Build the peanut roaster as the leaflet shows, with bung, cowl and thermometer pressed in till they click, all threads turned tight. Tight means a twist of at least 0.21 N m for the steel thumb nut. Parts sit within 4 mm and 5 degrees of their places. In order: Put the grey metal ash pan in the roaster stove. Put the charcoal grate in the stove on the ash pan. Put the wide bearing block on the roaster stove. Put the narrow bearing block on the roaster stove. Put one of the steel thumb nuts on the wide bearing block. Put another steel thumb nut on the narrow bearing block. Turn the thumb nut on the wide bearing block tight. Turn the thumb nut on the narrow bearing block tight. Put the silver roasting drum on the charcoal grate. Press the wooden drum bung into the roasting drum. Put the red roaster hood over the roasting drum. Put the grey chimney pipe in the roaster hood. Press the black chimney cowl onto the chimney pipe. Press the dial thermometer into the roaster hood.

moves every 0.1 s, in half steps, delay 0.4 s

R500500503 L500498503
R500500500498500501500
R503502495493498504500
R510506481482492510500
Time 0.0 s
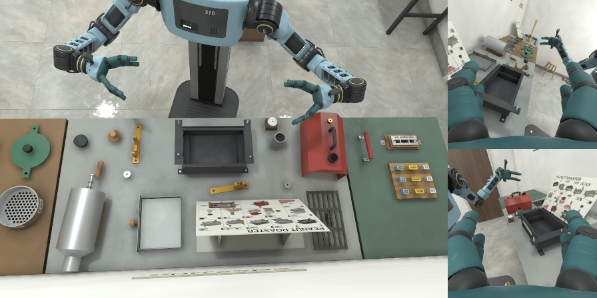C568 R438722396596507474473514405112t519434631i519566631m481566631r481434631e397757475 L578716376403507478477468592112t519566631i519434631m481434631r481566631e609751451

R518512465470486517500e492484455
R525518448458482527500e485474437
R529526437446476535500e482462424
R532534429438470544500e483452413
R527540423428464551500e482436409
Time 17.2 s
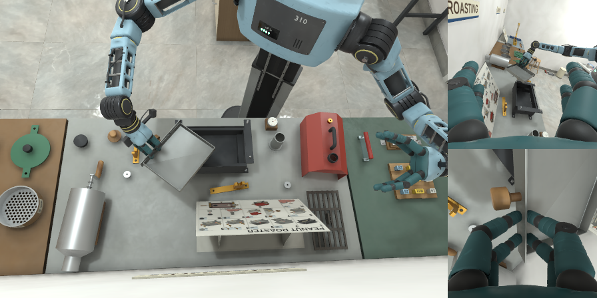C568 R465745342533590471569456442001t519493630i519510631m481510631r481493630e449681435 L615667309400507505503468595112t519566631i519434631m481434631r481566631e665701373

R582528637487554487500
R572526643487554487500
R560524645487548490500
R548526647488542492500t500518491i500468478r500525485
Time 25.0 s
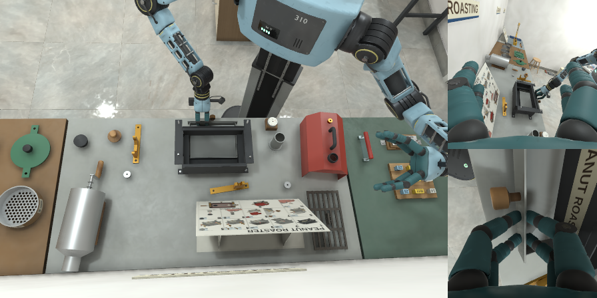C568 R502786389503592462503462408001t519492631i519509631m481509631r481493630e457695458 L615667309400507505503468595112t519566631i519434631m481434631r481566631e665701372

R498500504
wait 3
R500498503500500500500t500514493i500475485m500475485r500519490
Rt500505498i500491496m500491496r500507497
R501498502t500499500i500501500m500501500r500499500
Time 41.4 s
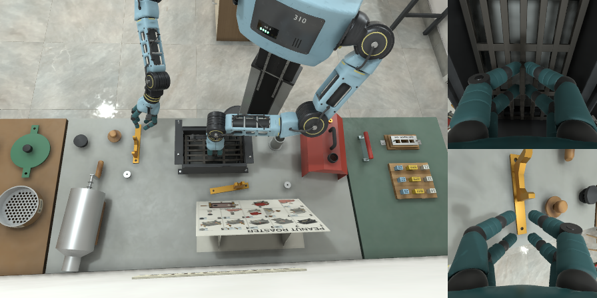C568 R441777379466586463406465503023t519480631i519519632m481519631r481481631e454687464 L514778356501600499495501600002t519509630i519491631m481491631r481509631e590709358

R475504454483494470500 L504472502t500525500i500474499m500474499r500525499
R487506472489496483500 L504458502t500520500i500478500m500478500r500521500
R500506487 L505440503t500512500
L506430501498500501500
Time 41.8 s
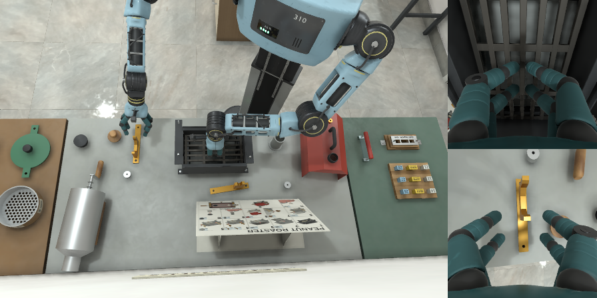C568 R435776369494587451400492498055t519465631i519536631m481535631r481465631e451685458 L514777356501600498495502600014t519516631i519486631m481486631r481515631e590709358

L514426491495500509500m500498500
L526430481491500518500
L548440463484500531500
L570450450478500542500e634504462
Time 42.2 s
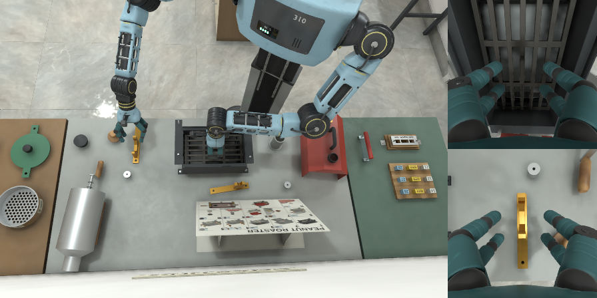C568 R434777365502585447400500497056t519464631i519536631m481536631r481464631e452688455 L514768356500600498495502600055t519536631i519465631m481465631r481535631e591708356

L596462437472500544500e662494467
L610472430469500538500e670480476
L619484425472500523500e658468487
R501498502 L624490424475498510500e639456492
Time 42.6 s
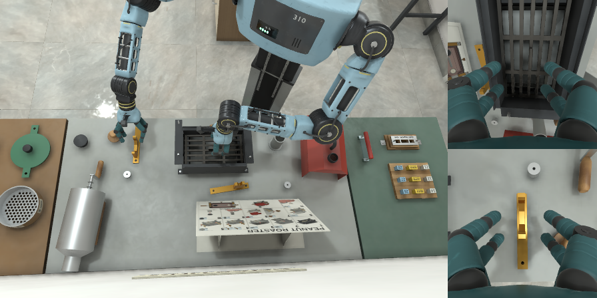C568 R434778365502585447400500497056t519464631i519536631m481536631r481464631e452688455 L520757350483598489494510599056t519536631i519464631m481464631r481536631e606709350

L624494424479496497500e620448494
L625496423481496490500e604440497
L624496421483496486500e592434499
L623494422484494487500e585432502
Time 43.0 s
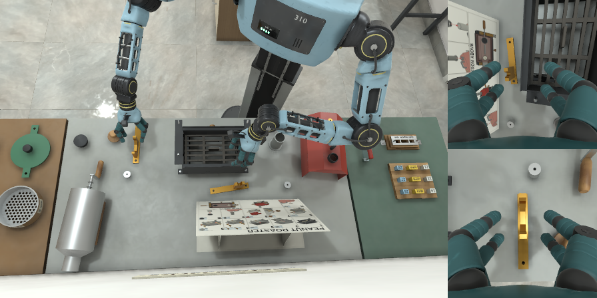C568 R434777365501585447400500497056t519464631i519536631m481536631r481464631e452688455 L540753337467590473491525596056t519536631i519464631m481464631r481536631e635705347

L610494430485494489500e573434504
L594492441487496490500
L570494456489498493500
L547496472
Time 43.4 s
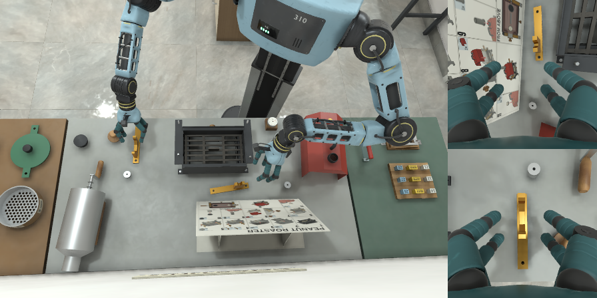C568 R434777365501585447400500497056t519464631i519536631m481536631r481464631e452688455 L562752323473589463491536593056t519536631i519464631m481464631r481536631e653693347

L524498485496500498500
hold
hold
hold
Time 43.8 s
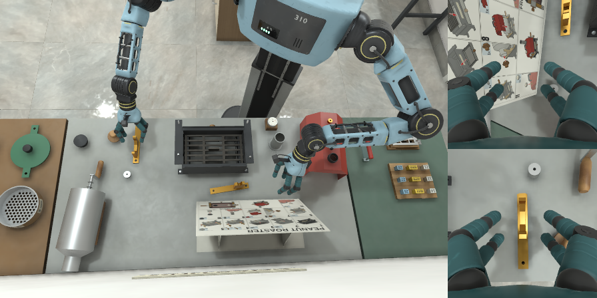C568 R434777365501585447400500497056t519464631i519536631m481536631r481464631e452688455 L576751314477587457491542590056t519536631i519464631m481464631r481536631e662684348

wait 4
L500500503
R503498500
hold
hold
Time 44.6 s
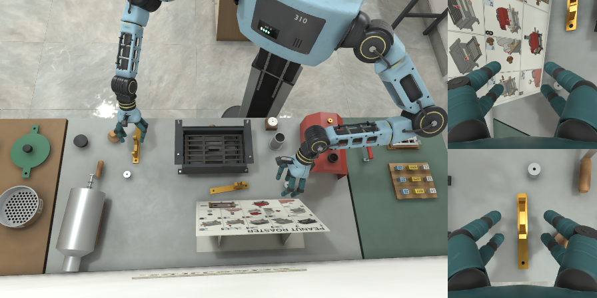C568 R434777365501585447400500497056t519464631i519536631m481536631r481464631e452688455 L577751313478587456491543590056t519536631i519464631m481464631r481536631e662683348

hold
R502510496t500505500i500495500m500495500r500505500
R503524487
R501540476t500505500i500495500m500495500r500505500
R501548470t500505500i500495500m500495500r500505500
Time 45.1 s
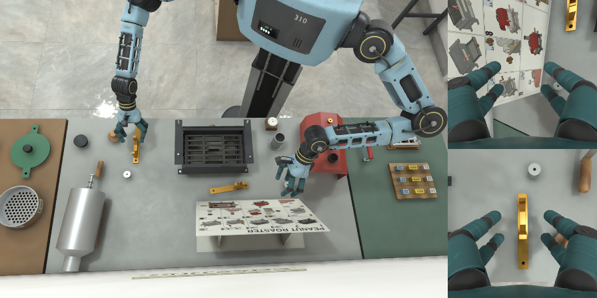C568 R434777365501585447400500497056t519464631i519536631m481536631r481464631e452688455 L576751313478587456491543590056t519536631i519464631m481464631r481536631e662684348

R502552467500498500500t500505500i500494500m500495500r500505500
R503548469t500505500m500495500r500505500
R502538477t500505500i500494500m500495500r500505500
R504526486t500505500i500494500m500494500r500505500
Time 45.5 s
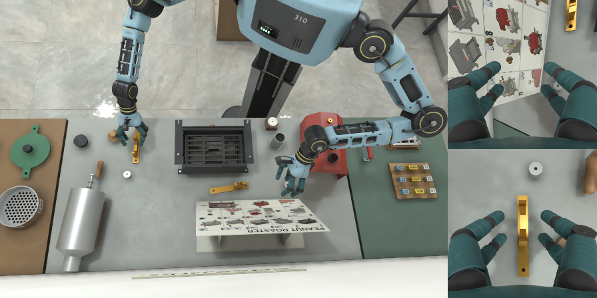C568 R434783361502585447400500497045t519470631i519531631m481531631r481469631e454693450 L576751313478587456491543590056t519536631i519464631m481464631r481536631e662684348

Rt500505500i500494500m500494500r500505500
R502504499t500505500i500494500m500494500r500505500
Rt500505500i500494500m500494500r500505500
Rt500505500i500494500m500494500r500505500
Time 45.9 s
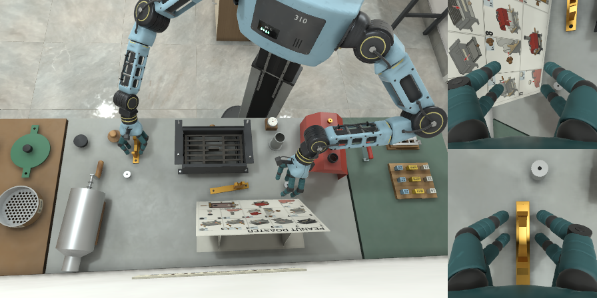C568 R434791357503585447400500496032t519476631i519525632m481525631r481475631e459699442 L576751313478587456491543590056t519536631i519464631m481464631r481536631e662684348

Rt500505500i500494500m500494500r500505500
Rt500505500i500494500m500494500r500505500
Rt500505500i500494500m500494500r500505500
Rt500505500i500494500m500494500r500505500
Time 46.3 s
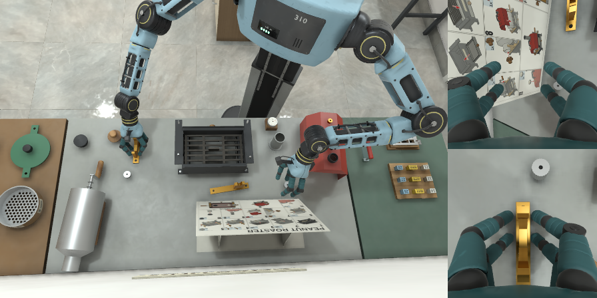C568 R434792356502585447400500496020t519482631i519518631m481518631r481480631e459699442 L577751313478587456491543590056t519536631i519464631m481464631r481536631e662684348

Rt500505500i500499500m500499500r500505500
R503496500t500500499i500500499m500500499r500505500
R503488500t500503499i500495498m500496498r500502499
R500478500t500512494i500478490m500479490r500516492
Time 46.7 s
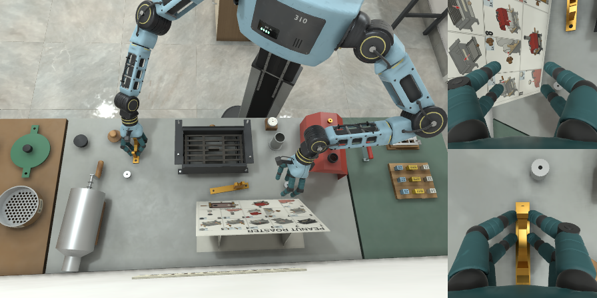C568 R434792356502585447400500496009t519487632i519513632m481513632r481486631e459699442 L576751313478587456491543590056t519536631i519464631m481464631r481536631e662684348

R501468502t500522489i500465480m500466480r500529482
R501462502t500528483i500459470m500459471r500538472
R503466503m500461472
R503470503i500461471
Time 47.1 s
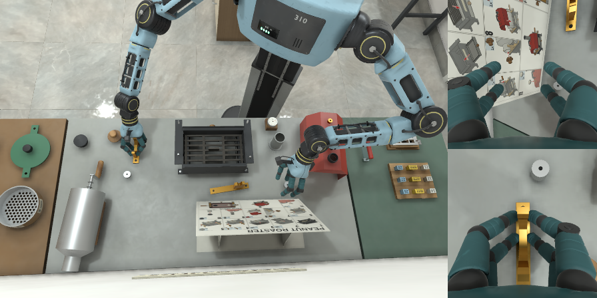C568 R434790356502585447400500496008t518489631i519512632m481512631r481488631e459699442 L576751313478587456491543590056t519536631i519464631m481464631r481536631e662684348

hold
hold
hold
R501496502
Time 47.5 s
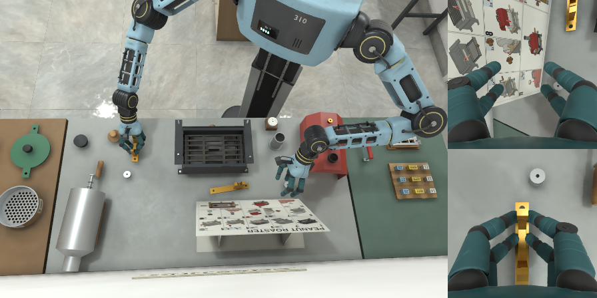C568 R434785356502585447400500496005t518490630i519511631m481510631r481489631e456696445 L576751313478587456491543590056t519536631i519464631m481464631r481536631e662684348

hold
R504494502
R513486503
R525476502e488482510
R548454502
R571432501
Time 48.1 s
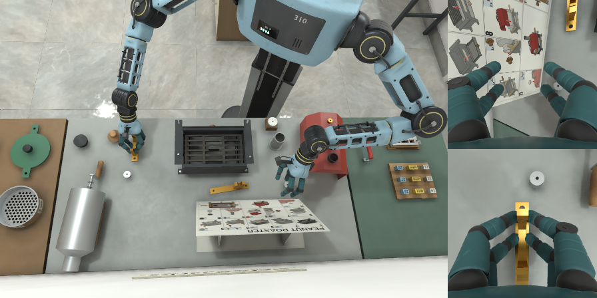C568 R434784356502585447400500496005t518490630i519511631m481510631r481489631e456695446 L576751313478587456491543590056t519536631i519464631m481464631r481536631e662684348

R597414501503500500500
R612404501
R624402499
R630404497
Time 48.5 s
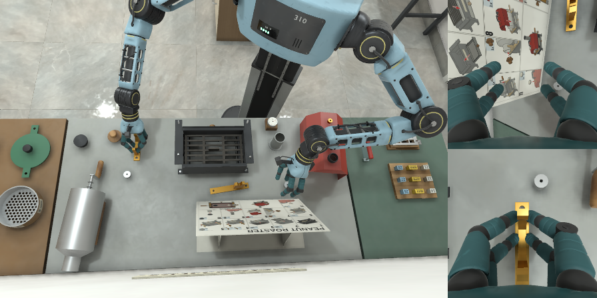C568 R439779356502585447400500496005t518490630i519511631m481510631r481489631e453691450 L576751313478587456491543590056t519536631i519464631m481464631r481536631e662684348

R635412495
R639420492502498499500
R644432493
R650442493503498500500e523548452
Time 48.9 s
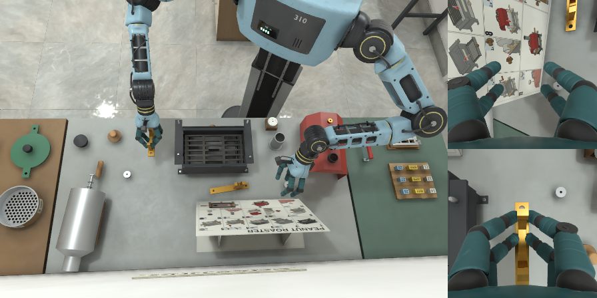C568 R461761356501585448400499496005t518490630i519511631m481510631r481489631e451686455 L576751313478587456491543590056t519536631i519464631m481464631r481536631e662684348

R655456494e533560439
R658468494e545568429
R660482495e561574423
R658492497e576574422
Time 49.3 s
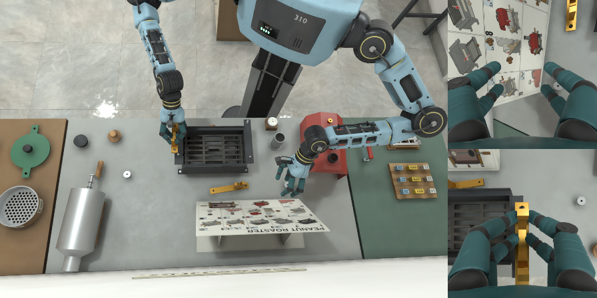C568 R483750355502586448400499496005t518490630i519511631m481510631r481489631e453691452 L576751313478587456491543590056t519536631i519464631m481464631r481536631e662684348

R656506501e587570426
R653516503503498500500e595564430
R642526505t500526485r500537472e594554441
R626530505e588542453
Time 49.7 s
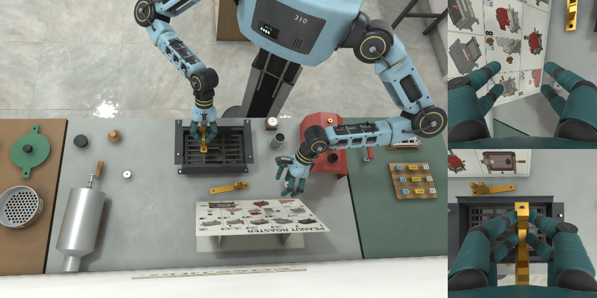C568 R510746354501586449400499496005t518490630i519511631m481510631r481489631e463703439 L577751313478587456491543590056t519536631i519464631m481464631r481536631e662684348

R598532505e570528468
R569530505
R538526505
R517518504
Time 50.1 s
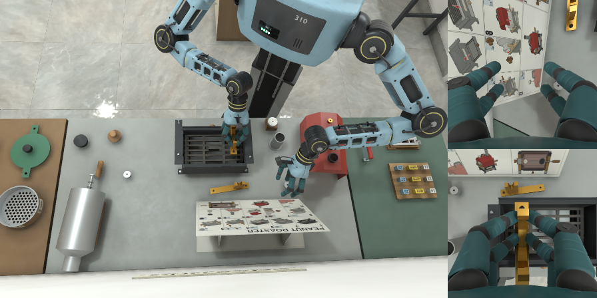C568 R537749353501587450400498495005t518490630i519511631m481510631r481489631e480714428 L577751313478587456491543590056t519536631i519464631m481464631r481536631e662684348

R504510505
hold
hold
hold
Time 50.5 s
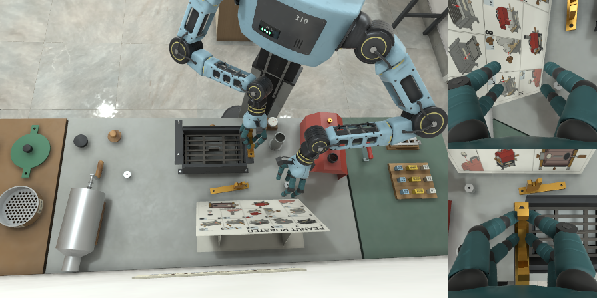C568 R549755354501586450400498495005t518490630i519511631m481510631r481489631e487716426 L577751313478587456491543590056t519536631i519464631m481464631r481536631e662684348

hold
hold
hold
R495496504
hold
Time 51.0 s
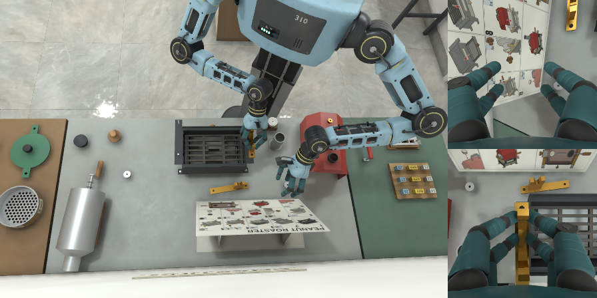C568 R549756354501587450400499495005t518490630i519511631m481510631r481489631e487716426 L577751313478587456491543590056t519536631i519464631m481464631r481536631e662684348

hold
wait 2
R501500504501502502500
R501502504501502504500
R501506504501502504500
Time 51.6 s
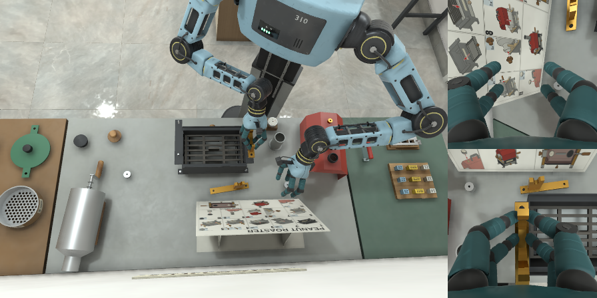C568 R548756354501587450400499495005t518490630i519511631m481510631r481489631e486716427 L577751313478587456491543590056t519536631i519464631m481464631r481536631e662684348

R501508504501502504500
R501510504
R501510504
R498510504
R498510504
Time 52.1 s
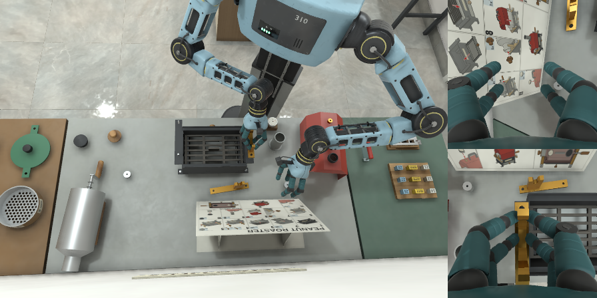C568 R549757354499587450400497496005t518490630i519511631m481510631r481489631e488717426 L577751313478587456491543590056t519536631i519464631m481464631r481536631e662684348

R498510504
R500510503
R500510503
R500510503i500460470r500538471
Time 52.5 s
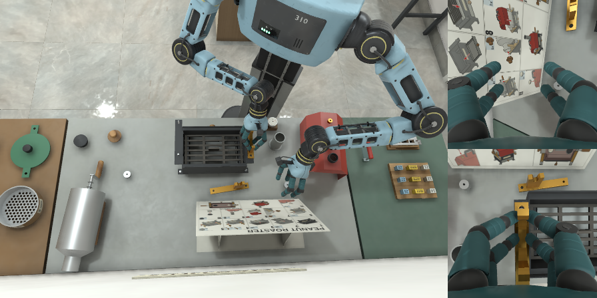C568 R549759354498587450400496496005t518490630i519511631m481510631r481489631e488717427 L577751313478587456491543590056t519536631i519464631m481464631r481536631e662684348

R500510503
R500510503
R498508504
hold
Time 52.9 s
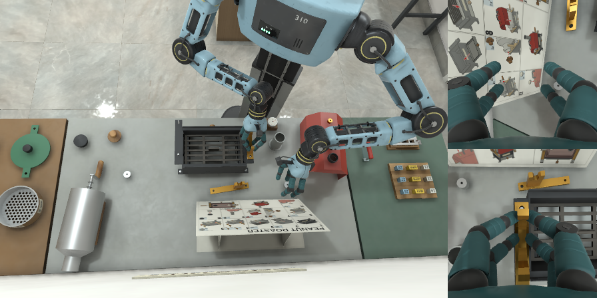C568 R549762354498587450400496496005t518490630i519511631m481510631r481489631e489717427 L577751313478587456491543590056t519536631i519464631m481464631r481536631e662684348

hold
R500498503
hold
L500498503
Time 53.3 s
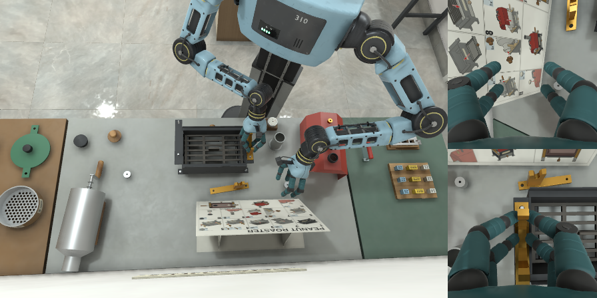C568 R549763354498587450400496496005t519490630i519511631m481510631r481489631e489717428 L577751313478587456491543590056t519536631i519464631m481464631r481536631e662684348

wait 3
Rt500525486
hold
Rt500524487i500462472m500463474r500537473
R500500503500500500500t500512495i500479490m500480491r500520490
Rt500499500i500501500m500501500r500499500
Rt500498500i500502500m500502500r500498500
Rt500496500i500504500m500504500r500496500
Rt500488500i500512499m500512499r500489500
Rt500485500i500515499m500515499r500486500
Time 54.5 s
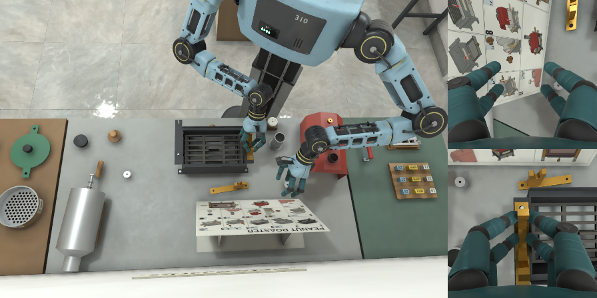C568 R549763354498587450400496496007t519489631i519512632m481511632r481488631e489717428 L577751313478587456491543590056t519536631i519464631m481464631r481536631e662684348

Rt500490500i500510499m500511499r500490500
Rm500505500
hold
hold
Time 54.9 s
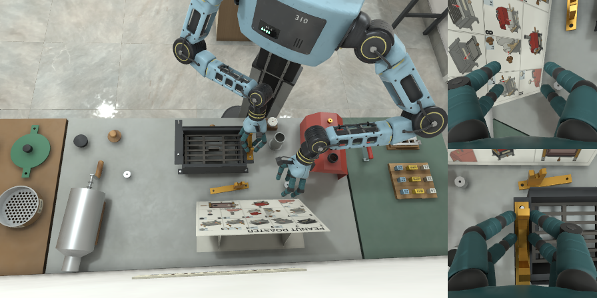C568 R549764354498587450400496496027t519478631i519522631m481521631r481479631e489717427 L577751313478587456491543590056t519536631i519464631m481464631r481536631e662684348

R498496504i500499500m500499500
R499494508
R500484516
R501470523
R500454528
R498444535
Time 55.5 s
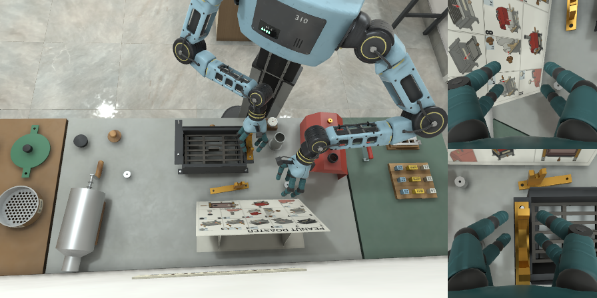C568 R549763354498587450400496496036t519474631i519526631m481526631r481474631e489717428 L577751313478587456491543590056t519536631i519464631m481464631r481536631e662684348

R492438538e482494507
R482436535500500497500
R459440529502498496500
R431448520
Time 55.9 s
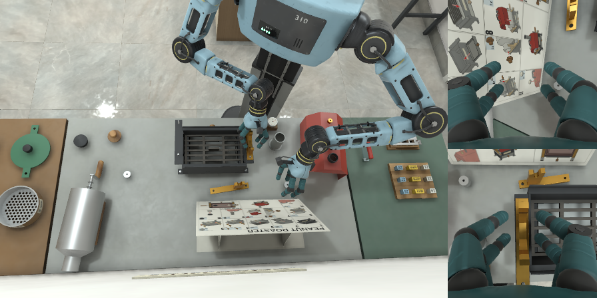C568 R549757358498587450400496496035t519474631i519525631m481526631r481474631e487718430 L577751313478587456491543590056t519536631i519464631m481464631r481536631e662684348

R402458511
R382466501501500502500e415454539
R366474494501502507500e412444539
R360480491500504513500e420440538
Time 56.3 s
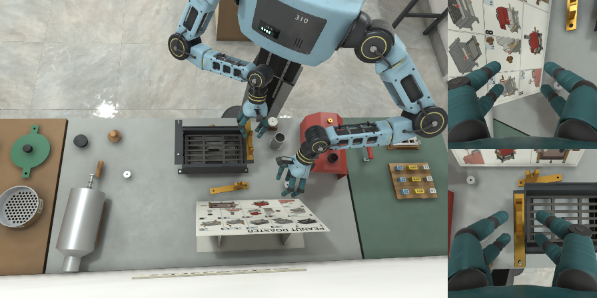C568 R545747363500587451400498496035t519474631i519525631m481526631r481474631e481715433 L577751313478587456491543590056t519536631i519464631m481464631r481536631e662684348

R359482489500506516500e429438540
R359480487500504516500
R368478487501504514500
R383480490500504513500
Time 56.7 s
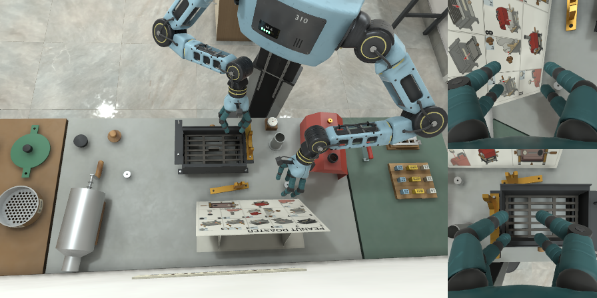C568 R524741363499587451400496496035t519474631i519525631m481526631r481474631e466706440 L577751313478587456491543590056t519536631i519464631m481464631r481536631e662684348

R410482491
R438488494499502506500
R466492497
R484496500
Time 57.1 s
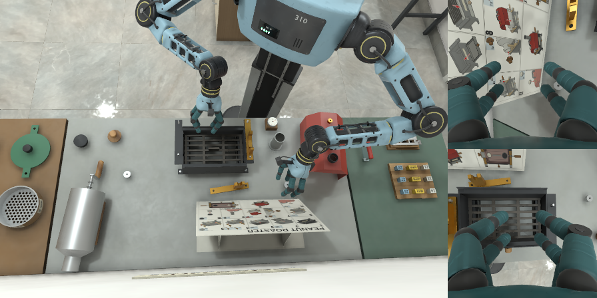C568 R499738360490587452401488498035t519474631i519525631m481526631r481474631e456695447 L577751313478587456491543590056t519536631i519464631m481464631r481536631e662684348

hold
hold
hold
hold
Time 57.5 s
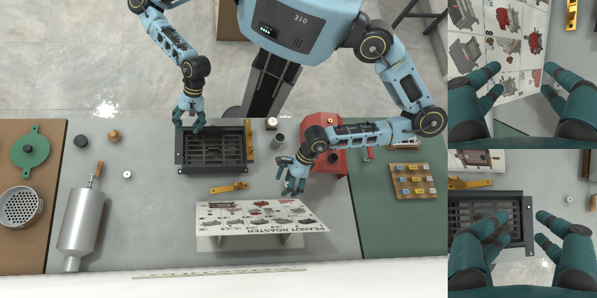C568 R489736359487587452401485499035t519474631i519525631m481526631r481474631e453691449 L577751313478587456491543590056t519536631i519464631m481464631r481536631e662684348

R501500502
R503500500
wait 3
B500499500
B502494500
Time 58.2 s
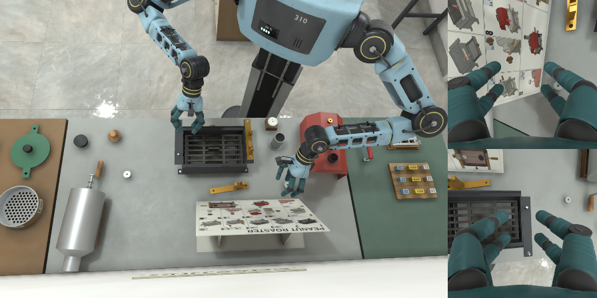C568 R488736359487587452401485499035t519474631i519525631m481526631r481474631e453692449 L577751313478587456491543590056t519536631i519464631m481464631r481536631e662684348

R501500504 B505485500
B508475500
B510466500
B513457500
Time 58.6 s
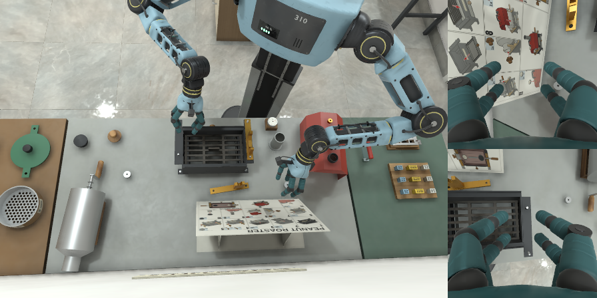C568 R488735359487587452401484499035t519474631i519525631m481526631r481474631e453692449 L576751313477587456491543590056t519536631i519464631m481464631r481536631e661684349

B516450500
B517444499
B518440499
B519437500
